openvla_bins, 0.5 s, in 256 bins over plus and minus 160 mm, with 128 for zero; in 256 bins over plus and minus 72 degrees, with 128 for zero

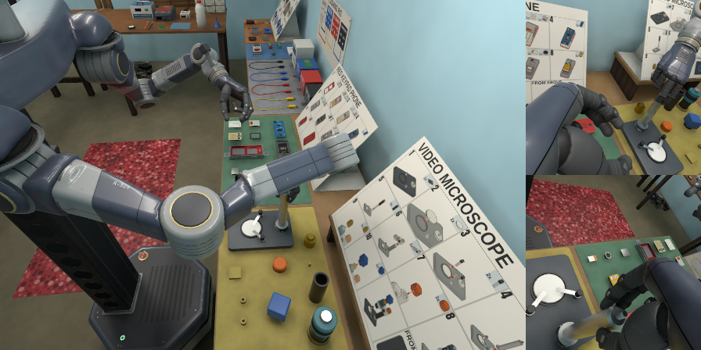R 56 52 759, -1 70 71, -68 -52 51, 17, tips 15 27 124, 24 60 126, 6 60 125, -10 40 64, -21 39 57. L -85 -175 866, -5 98 -17, -100 -4 4, 30, tips 15 -24 124, 24 -69 126, 6 -69 125, -10 -40 66, -22 -39 60. Base. Camera 739, 1 -71 -71

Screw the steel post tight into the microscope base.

128 129 128 127 192 191 4 129 133 126 128 124 126 128 125 127 128 128 124 127 129 125 128 128 128 128 128 128 80 128 128 128 128 128 128 128 128 128 128 128 128 128 128 128 128 128 128
